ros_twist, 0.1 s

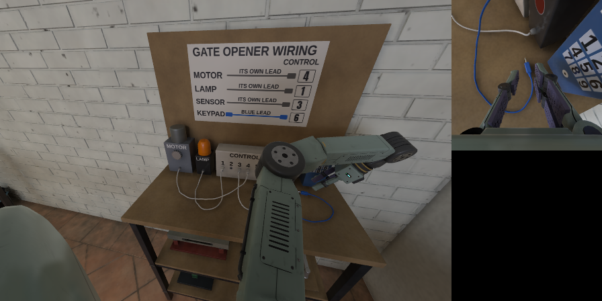R 815 20 79, 0 54 -84, 100 0 -1, 28. Base. Head 36 29. Camera 230 53 490, 71 51 -49, 58 -81 0

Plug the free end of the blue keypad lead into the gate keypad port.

twist: {linear: {x: 0.014, y: 0.007, z: -0.039}, angular: {x: 0.00, y: 0.09, z: 0.44}}
gripper: {position: 0.028}
cmd_vel: {linear: {x: 0.000, y: 0.000}, angular: {z: 0.00}}
head: {pan: 0.00, tilt: 0.00}
